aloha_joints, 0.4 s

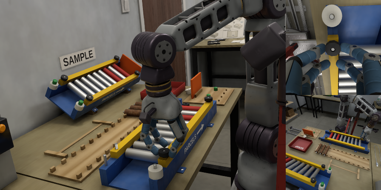R joints -60 -4 112 -3 77 60, 487 307 88, 0 -9 -100, 100 1 0, 24, tips 18 -20 147, 18 20 147, -18 13 145, -18 -14 145. Torso joints 59. Camera 205 887 434, 48 -83 -30, -88 -47 -10
[-1.041, -0.067, 1.947, -0.046, 1.341, 1.047, 0.19, 0.018, -0.020, 0.147, 0.018, 0.020, 0.147, -0.018, 0.013, 0.145, -0.018, -0.014, 0.145, 0.059]

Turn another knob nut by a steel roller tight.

[-1.024, -0.066, 1.947, 0.036, 1.347, 1.931, 0.07, 0.019, -0.014, 0.145, 0.018, 0.014, 0.145, -0.018, 0.013, 0.145, -0.018, -0.015, 0.146, 0.059]
